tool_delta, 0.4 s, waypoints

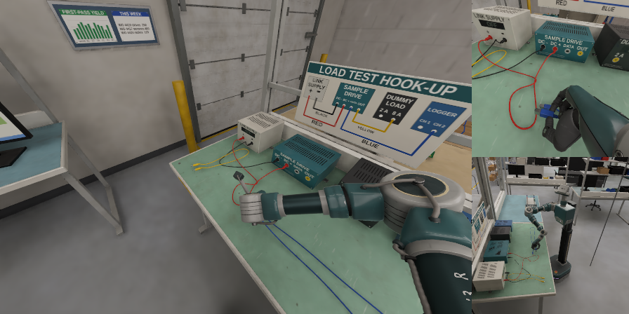R 55 561 376, -36 87 33, 83 13 55, 1, tips 18 35 106, 18 58 108, 7 45 63, -10 42 56, -22 42 51. Base. Head 20 40. Camera 610, 0 64 77, 100 0 0

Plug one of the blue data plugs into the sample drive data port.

R526574488512508547499t501508495i502491494m500500500r500500500l500500500 B500500500 E499500
